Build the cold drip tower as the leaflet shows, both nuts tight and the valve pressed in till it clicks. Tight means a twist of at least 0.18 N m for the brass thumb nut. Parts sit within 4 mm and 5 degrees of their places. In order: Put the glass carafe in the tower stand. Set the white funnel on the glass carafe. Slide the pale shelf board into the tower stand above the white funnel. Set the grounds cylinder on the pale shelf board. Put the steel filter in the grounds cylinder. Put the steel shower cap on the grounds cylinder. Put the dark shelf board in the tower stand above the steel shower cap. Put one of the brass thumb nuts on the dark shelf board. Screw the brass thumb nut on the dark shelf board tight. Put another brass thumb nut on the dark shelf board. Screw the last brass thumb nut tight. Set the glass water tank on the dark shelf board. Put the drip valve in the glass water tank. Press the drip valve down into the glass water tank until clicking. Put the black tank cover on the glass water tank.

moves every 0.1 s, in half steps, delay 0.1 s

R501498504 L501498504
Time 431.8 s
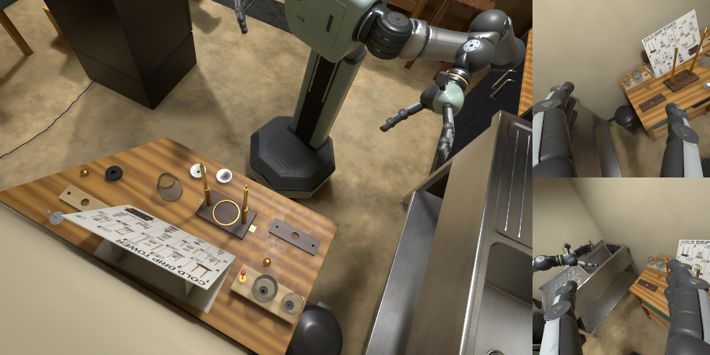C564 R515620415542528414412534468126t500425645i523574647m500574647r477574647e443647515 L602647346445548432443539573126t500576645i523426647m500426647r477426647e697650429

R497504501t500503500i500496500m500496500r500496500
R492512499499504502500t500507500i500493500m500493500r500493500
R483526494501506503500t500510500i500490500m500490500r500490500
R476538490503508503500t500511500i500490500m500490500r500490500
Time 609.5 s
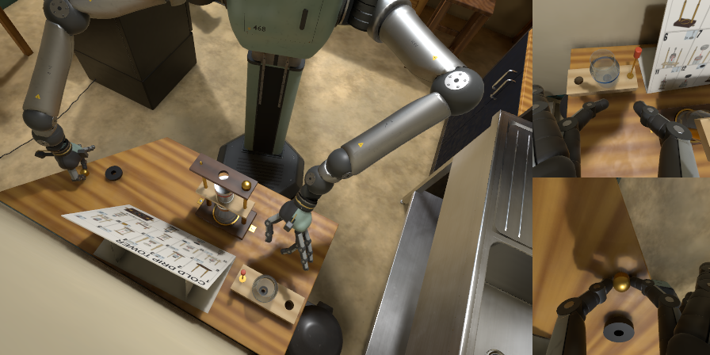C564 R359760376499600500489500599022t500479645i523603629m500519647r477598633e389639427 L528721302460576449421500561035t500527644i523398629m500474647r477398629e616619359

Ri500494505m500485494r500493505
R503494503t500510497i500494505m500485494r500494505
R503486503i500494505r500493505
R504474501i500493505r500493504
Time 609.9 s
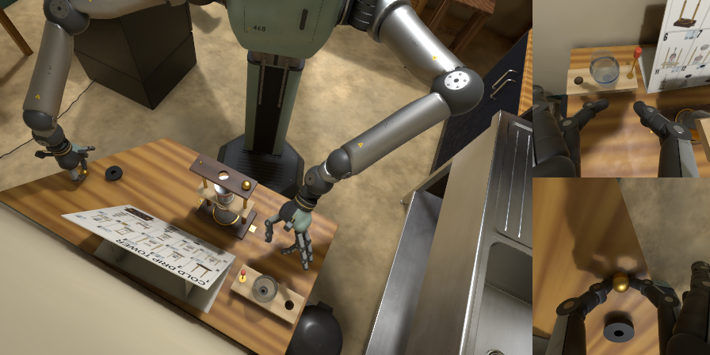C564 R359760376499600500489500599019t500480644i523596635m500517646r477594636e388639427 L528721302460576449421500561035t500527644i523398629m500474647r477398629e616619359

R508458501500496500500i500493504r500494504
R520442498500494500500i500494504r500493504
R538432494500492500500i500494504r500493504
R556428492500490500500i500494504r500495503
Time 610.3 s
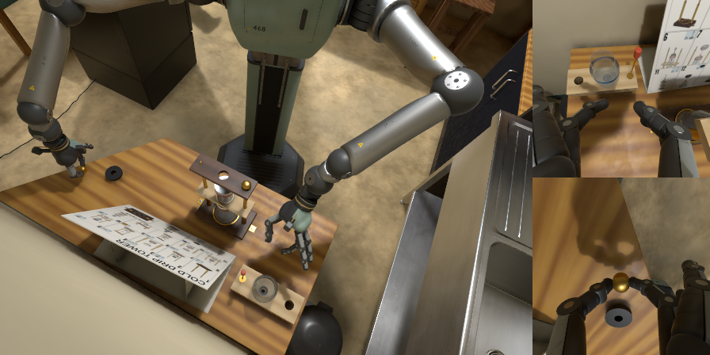C564 R361752375499600500486500599019t500480644i523588640m500517646r477587641e387635431 L528721302460576449421500561035t500527644i523398629m500474647r477398629e616619359

R572426487500490500500i500497502r500496502
R581428486500492500500
R586428485501492498500e500474500 Le496504499
R585432487503492499500i500501499r500498500e503474491
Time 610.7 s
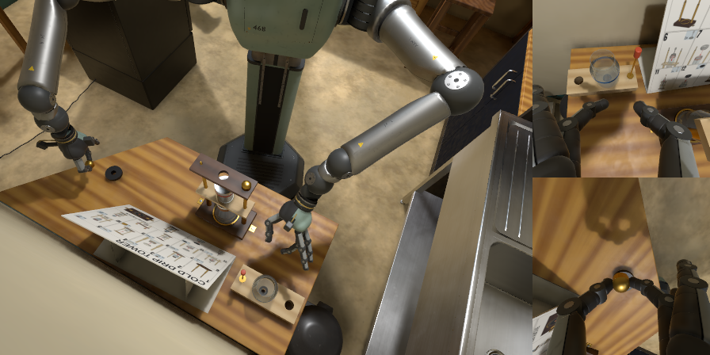C564 R376737372499600499479501598019t500480644i523584643m500517646r477581644e384629437 L528721302460576449421500561035t500527644i523398629m500474647r477398629e616619359

R588432484502490501500
R588432484500490500500m500484494r500498501
R586432485501492498500i500499501
R587432486501492498500 L501498503
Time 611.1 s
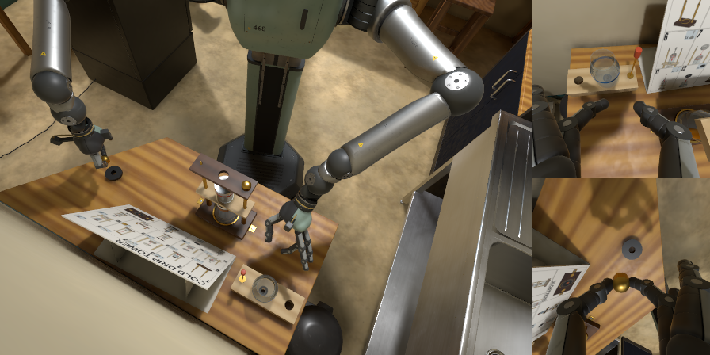C564 R394722368499600499473501596019t500480644i523584642m500517646r477579644e385624437 L528721301460576449421500561035t500527644i523398629m500474647r477398629e616620359

R587434486500492500500e516464459
R588432484500492500500i500502499e519446456
R588432484503492499500i500504498e526438450
R590434485503490499500e530436449
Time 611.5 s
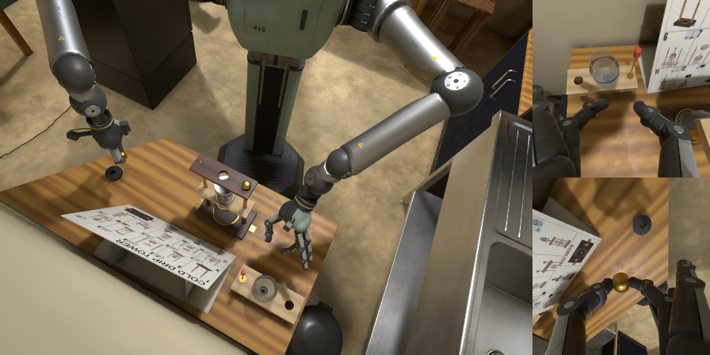C564 R413708365499600499467501594019t500480644i523584643m500517646r477578645e387616430 L528721302460576449421500561035t500527644i523398629m500474647r477398629e616620359

R590436485500490500500i500503498e534442450
R590436485500492500500e540436452
R589440486501492498500e547438451
R591440483501492498500e550440452
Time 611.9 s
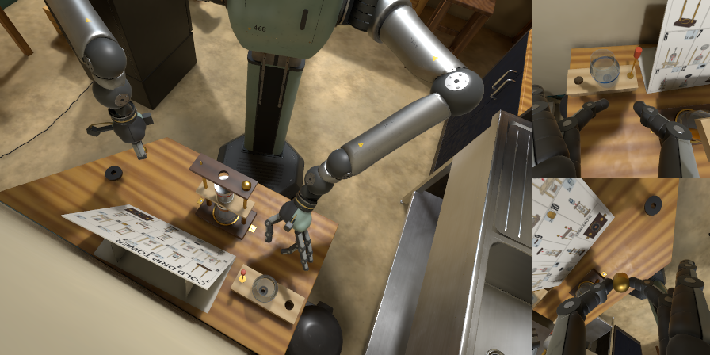C564 R432694361499600499461500592019t500480644i523586642m500517646r477578645e394602420 L528721302460576449421500561035t500527644i523398629m500474647r477398629e616620359

R593442483500492500500e557440452
R593446483500490500500e561448451
R595454482501490498500e561460451
R595462482501492498500e567460453
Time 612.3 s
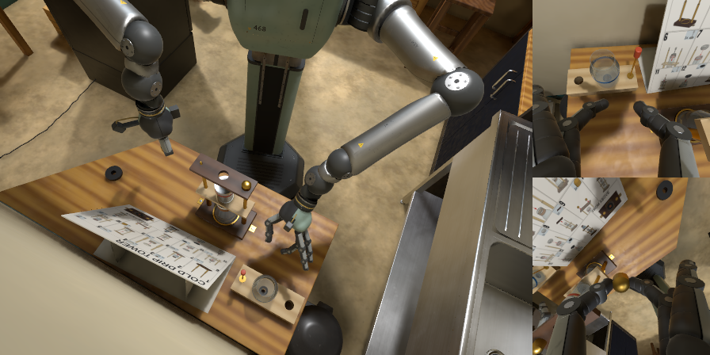C564 R452682356499600500455500589019t500480644i523587642m500517646r477578645e406589411 L528721302460576449421500561035t500527644i523398629m500474647r477398629e616620359

R587474481500492500500e569460458
R574484483500494500500e562474462
R560492487501496498500e545490469
R546498490499496497500
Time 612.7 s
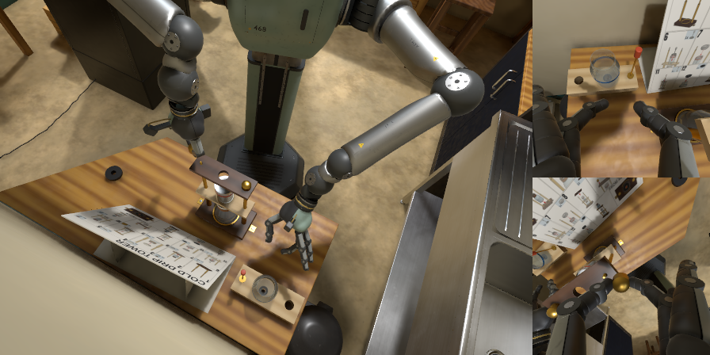C564 R471676352499600500450499587019t500480644i523587642m500517646r477578645e420581402 L529721302460576449421500561035t500527644i523398629m500474647r477398629e616620359

R530500493498496499500
R515502499
R508500503
hold
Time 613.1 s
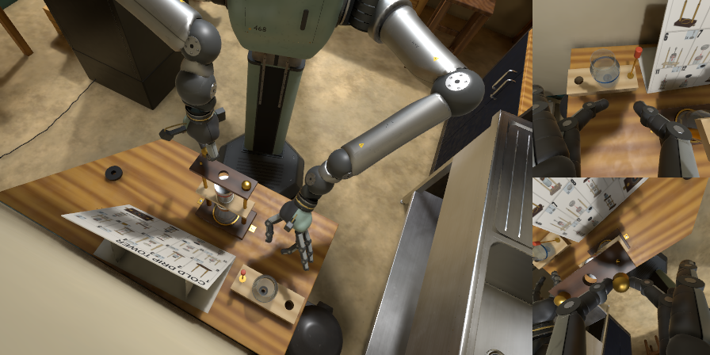C564 R478676350499600500448500585019t500480644i523587642m500517646r477578645e425581398 L529721301460576449421500561035t500527644i523398629m500474647r477398629e616620359

R501498503
hold
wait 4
R497500503
hold
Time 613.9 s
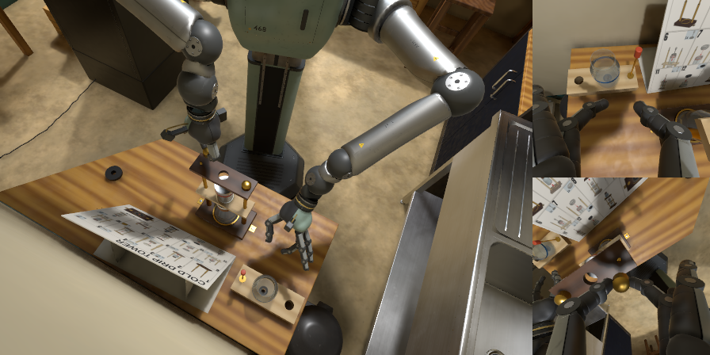C564 R479676350500600500448500585019t500480644i523587642m500517646r477578645e426581398 L529721301460576449421500561035t500527644i523398629m500474647r477398629e616620359

hold
hold
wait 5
R491498497
R484502490499500502500
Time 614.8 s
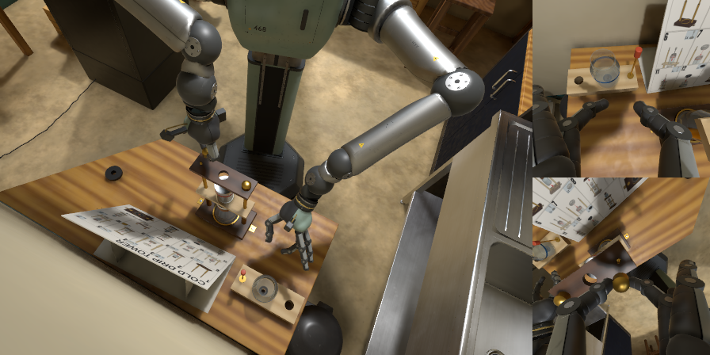C564 R478676350500600500448500585019t500480644i523587642m500517646r477578645e425581398 L529721302460576449421500561035t500527644i523398629m500474647r477398629e616620359

R481508487499500504500
R483516488
R489516494
R496514499
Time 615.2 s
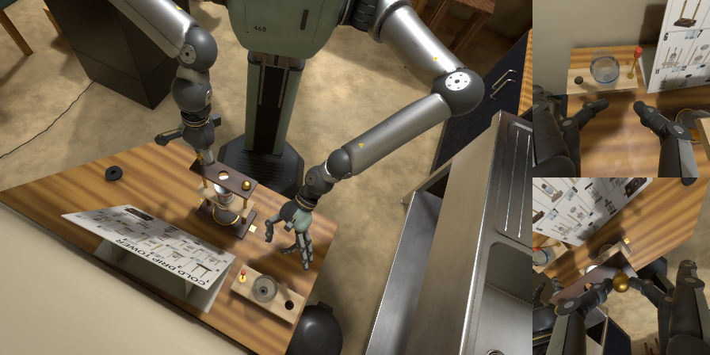C564 R474679347498600499448499585019t500480644i523587642m500517646r477578645e425582397 L529721302460576449421500561035t500527644i523398629m500474647r477398629e616620359

R499514502
R501512504
R501510504
R499506502
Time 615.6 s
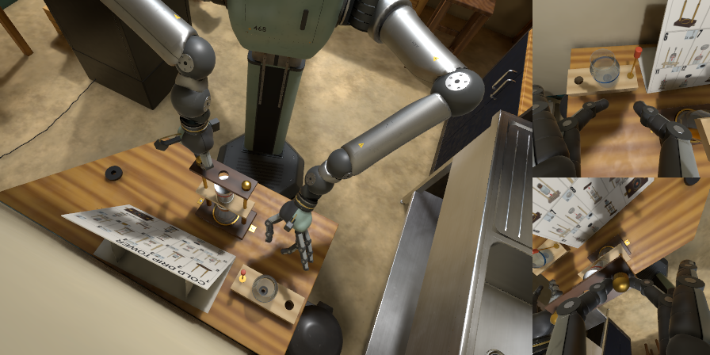C564 R474682347498600499448500585019t500480644i523587642m500517646r477578645e425584396 L529721302460576449421500561035t500527644i523398629m500474647r477398629e616620359

R501502503
hold
hold
R501502504t500508497i500501499m500489496
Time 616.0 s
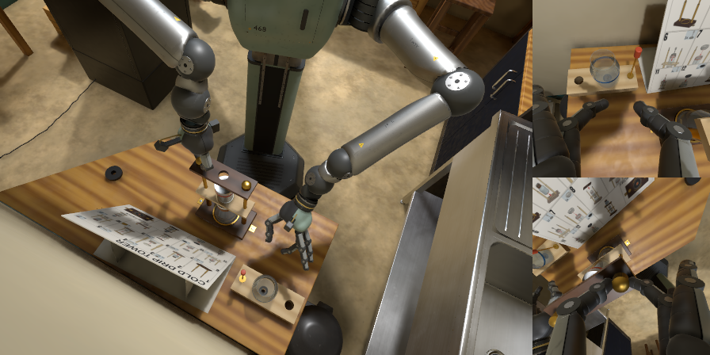C564 R474683346498600499448500585019t500480644i523587642m500516646r477578645e425585396 L529721302460576449421500561035t500527644i523398629m500474647r477398629e616620359

Rt500503499i500501500m500496499
Rt500499500m500501500
Ri500501499
R501502503t500499500m500501500
Rt500499500m500501500
Rt500497500m500503500
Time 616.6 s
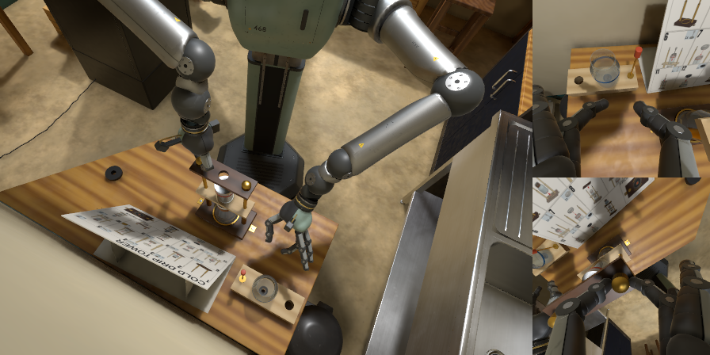C564 R474683346498600499448500585022t500478645i523586641m500518646r477578645e425585395 L529721302460576449421500561035t500527644i523398629m500474647r477398629e616620359

Rt500495500m500504500
Rt500497500i500502499m500504500r500503499
Ri500509494m500503500r500514492
Ri500512492m500502500r500514492
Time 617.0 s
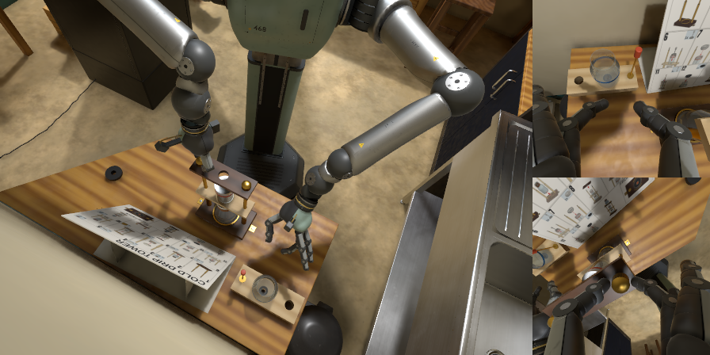C564 R474683346498600499448500585030t500475645i523588641m500522646r477580645e425585395 L529721302460576449421500561035t500527644i523398629m500474647r477398629e616620359

R499494502501500498500t500499500i500509493r500514492
R500490500501494496500i500506495m500501500r500512491
R500492500501458498500r500509493
R499496502500422500500i500507494r500507494e511484504
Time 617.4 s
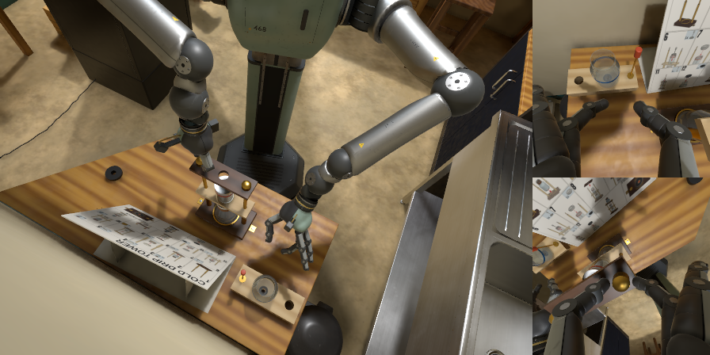C564 R474682346499600500442500582032t500474645i523596635m500524646r477596635e424585396 L529721302460576449421500561035t500527644i523398629m500474647r477398629e616620359

R499498502500406500500i500507494r500507494
R501498503500402500500i500504496r500504497
R499498502500402500500i500502498
R499500502500402500500
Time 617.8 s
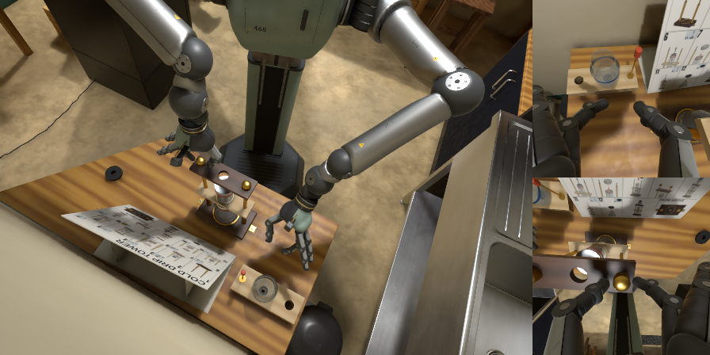C564 R474682346500600500403500525033t500474645i523601630m500524646r477602630e426581397 L529721302460576449421500561035t500527644i523398629m500474647r477398629e616620359

R499500502500402500500e503500497
R501498504500400500500
R501498504500400500500
R501498503500410500500
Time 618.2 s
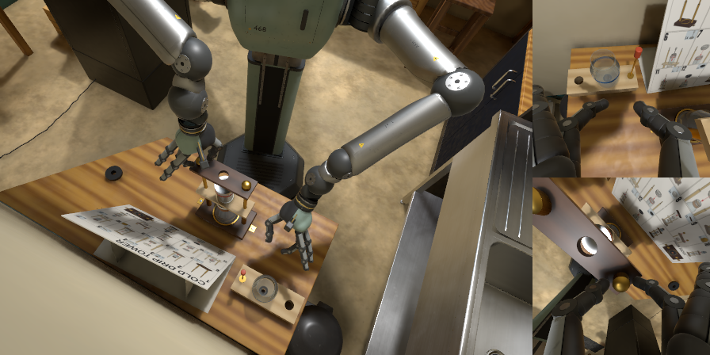C564 R474682346500600500412500453033t500474645i523602629m500524646r477602629e427580398 L529721301460576449421500561035t500527644i523398629m500474647r477398629e616620359

R499498502500444500500
R499498502500480500500
hold
hold
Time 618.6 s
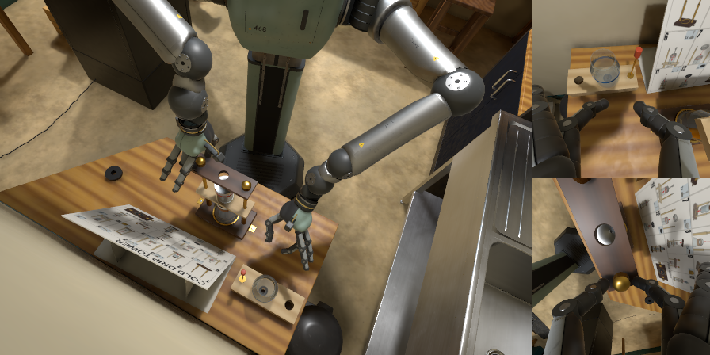C564 R474682346500600500434500425033t500474645i523602629m500524646r477602629e428578398 L529721302460576449421500561035t500527644i523398629m500474647r477398629e616620359

R499498504500502500500t500501500m500499500
R501498504500504500500t500505500m500496500
Rt500508500m500492500
R501500503500510500500t500511500m500490500
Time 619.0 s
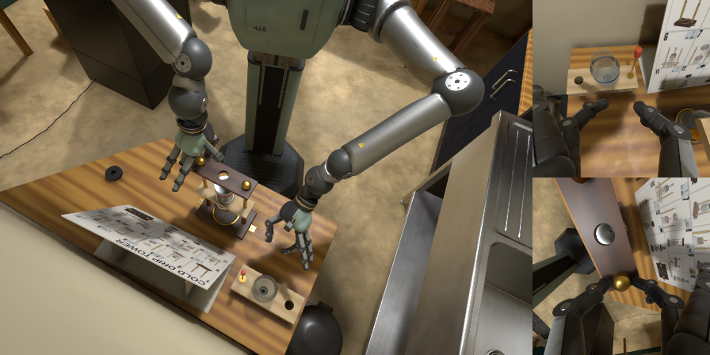C564 R474682346500600500432500426029t500476645i523602629m500522646r477602629e428578398 L529721302460576449421500561035t500527644i523398629m500474647r477398629e616620359

R499500502500544500500t500508497i500498501m500488496r500498502
R499498502498580499500t500517492i500494505m500472486r500495504
R499498502498596499500t500528484i500494505m500457472r500494505
R501498503500602500500t500531482i500494505m500456469r500494505e497516490
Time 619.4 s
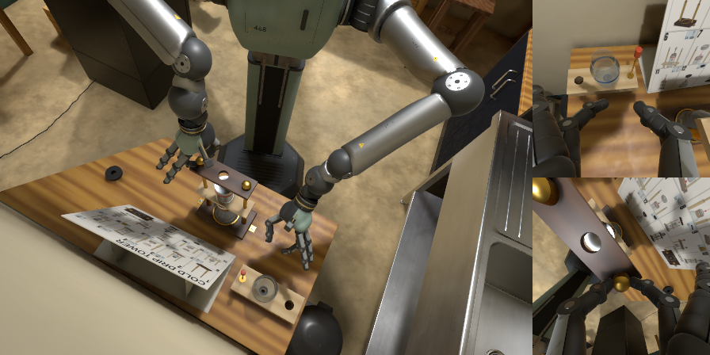C564 R474682346500600500409500459019t500481644i523599632m500517646r477599632e427580398 L529721301460576449421500561035t500527644i523398629m500474647r477398629e616620359

R501496503500604500500t500532482i500494505m500455469r500494505
R501494503500604500500i500493505m500456470r500494505
R501494503500604500500t500531483i500493504r500493505
R501494503500604500500i500493504e494514492
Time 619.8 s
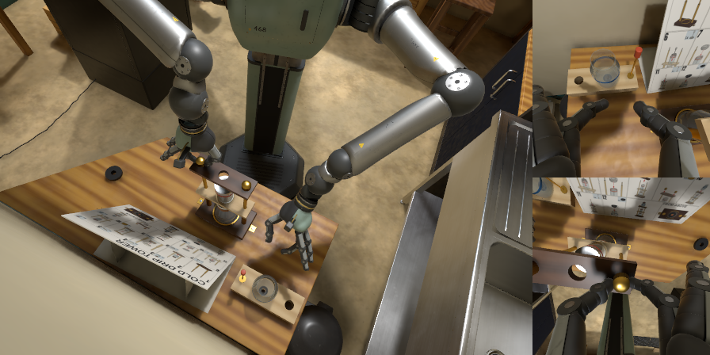C564 R474683346499600500407499536017t500482644i523592638m500517645r477593637e425584396 L529721301460576449421500561035t500527644i523398629m500474647r477398629e616620359

R501494503498604499500i500493504
R501494504498604499500i500493504r500498501
R501494504499602497500i500493504r500497501e493516495
R501494503501604498500e504496499
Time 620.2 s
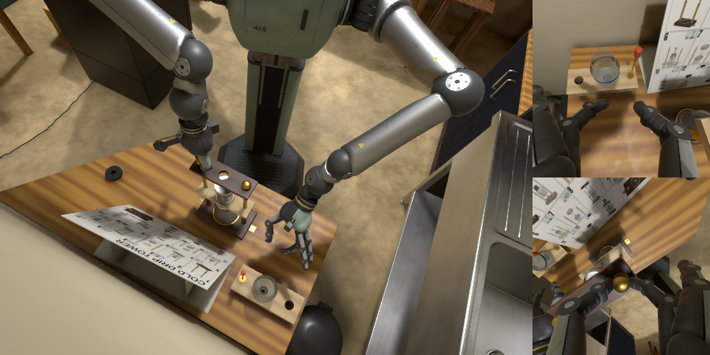C564 R474683346499600500460500592017t500482644i523583643m500517645r477588640e423588395 L529721301460576449421500561035t500527644i523398629m500474647r477398629e616620359

R501494503500604500500i500496502r500496502
R501494504498604499500r500494503e499506497
R501494504498602499500e502498501
R501494503500602500500r500495502e506492500
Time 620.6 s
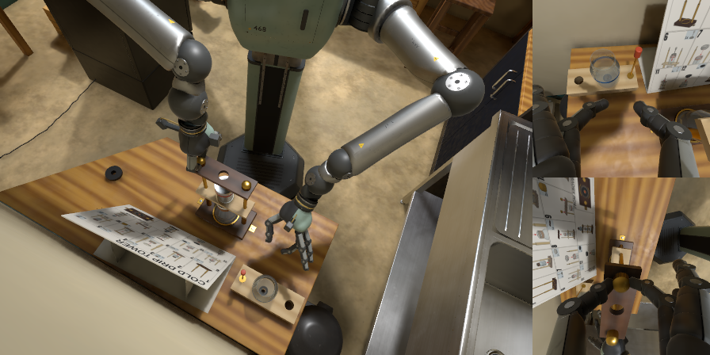C564 R474683346500600500537500593017t500482644i523579645m500517645r477582643e422588395 L529721301460576449421500561035t500527644i523398629m500474647r477398629e616620359

R501494503500604500500i500499500r500496502
R501494503498606499500e503500499
R501494503497604501500e506492500
R501494504499604502500
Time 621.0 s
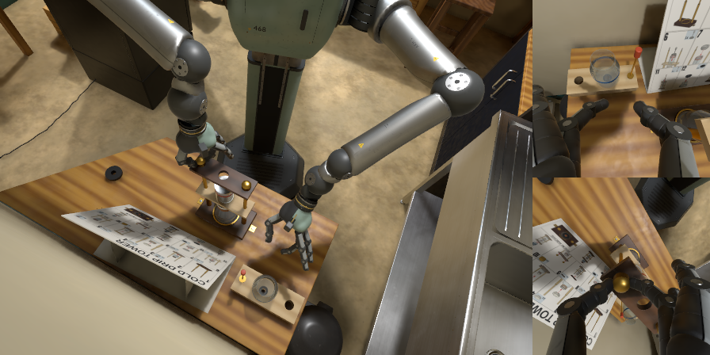C564 R474683346500600500592500540017t500482644i523578645m500517645r477578645e422588395 L528721301460576449421500561035t500527644i523398629m500474647r477398629e616620359

R501494503500604500500e501506496
R501494503500604500500e506492500
R501494503500604500500
R501494503500604500500e504502495
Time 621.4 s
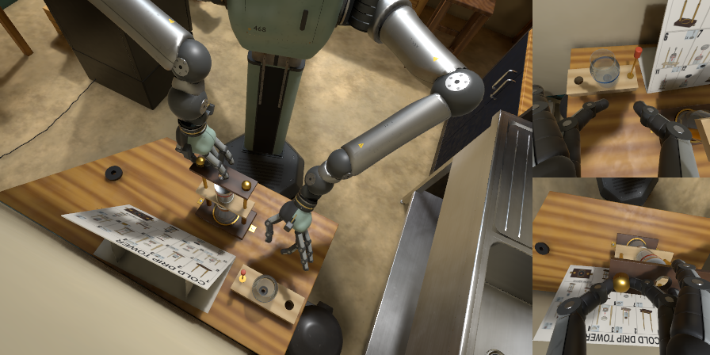C564 R474683346500600500593500463017t500482644i523578645m500517645r477578645e422588395 L528721301460576449421500561035t500527644i523398629m500474647r477398629e616620359

R501494503499604502500e509492499
R501494503499604502500e507496498
R501494503500604500500
R501494503500596500500e498512493
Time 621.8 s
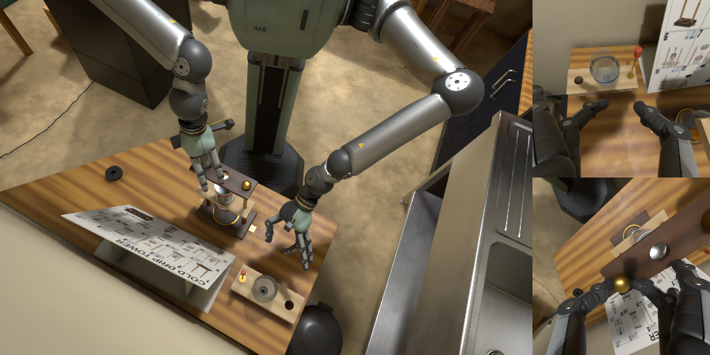C564 R474683346500600500540500408017t500482644i523578645m500517645r477578645e423588395 L529721302460576449421500561035t500527644i523398629m500474647r477398629e616620359

R501494503500560500500
hold
hold
hold
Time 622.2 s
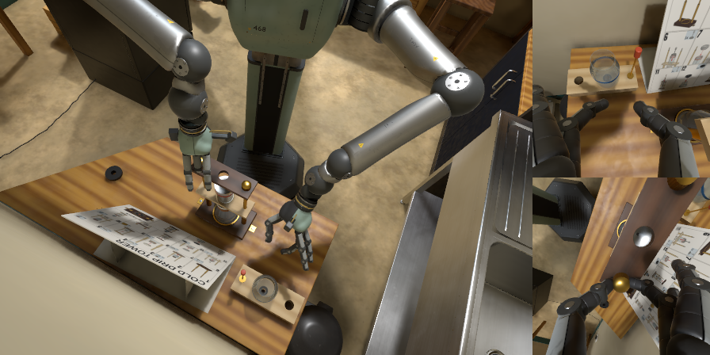C564 R474683346500600499504499400017t500482644i523578645m500517645r477578645e422590395 L529721301460576449421500561035t500527644i523398629m500474647r477398629e616620359

Rt500517493m500475489
R501494503500498500500t500501500m500499500
Rt500499500m500501500
R501496503502490501500
R501498503502456501500t500500499
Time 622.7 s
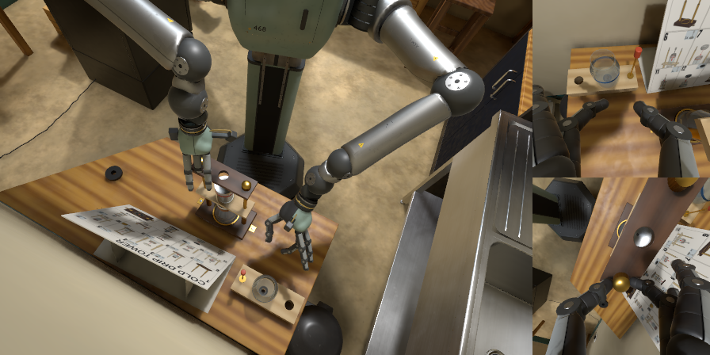C564 R474682346500600499506499400022t500479645i523578645m500519646r477578645e421589395 L529721302460576449421500561035t500527644i523398629m500474647r477398629e616620359

R499498502500422500500t500500499m500500499
R499498504500404500500t500498499m500502499e509484503
R499498504499400502500t500498499
R501498504499398502500m500502500
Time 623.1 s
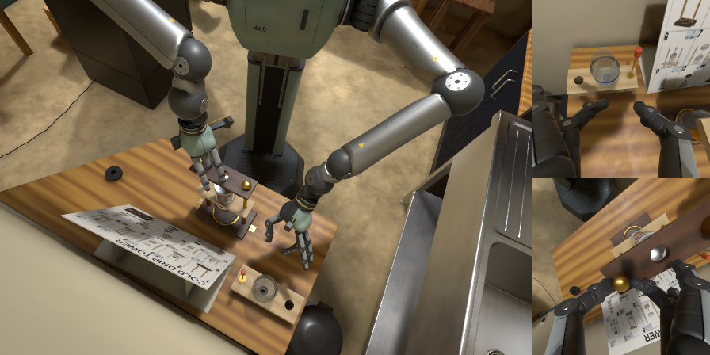C564 R474682346500600500561500421025t500478644i523578645m500520645r477578645e423587395 L529721302460576449421500561035t500527644i523398629m500474647r477398629e616620359

R501500503500396500500t500499500e512484502
R499500502500398500500t500499501i500512494m500502501r500512493
R499498502500398500500t500498501i500517491m500502501r500518489
R501498503500398500500t500498501i500518489m500502501r500520488e516482501
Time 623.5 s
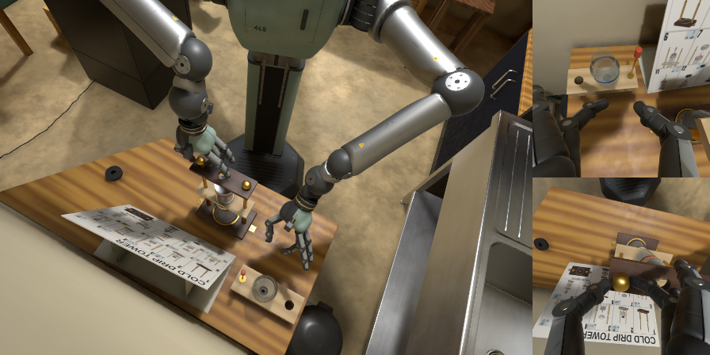C564 R474682346500600500599500486029t500476644i523583643m500522646r477583643e425584396 L529721302460576449421500561035t500527644i523398629m500474647r477398629e616620359

R499498502500396500500i500512491m500502501r500514490
R499498502499396502500i500508493r500508494e509494499
R501498504499398502500i500506495r500505496
R501498503500398500500
